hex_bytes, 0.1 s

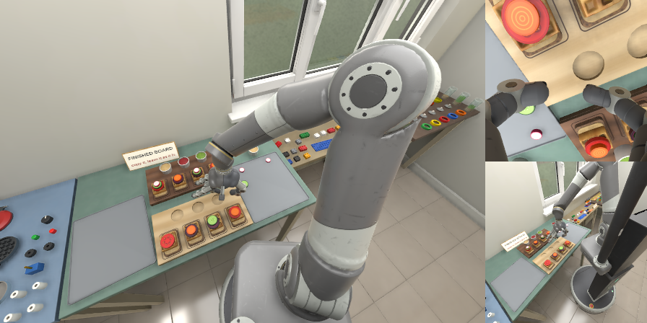R -73 684 362, -5 100 0, -100 -5 7, 36, tips 0 -31 158, 30 122 159, 0 28 161, -30 122 160. Base. Camera 778, 0 79 61, 100 0 0

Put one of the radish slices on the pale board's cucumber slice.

70F7477F88057FA7BFC3E800800800800800800800800800800800800800800800
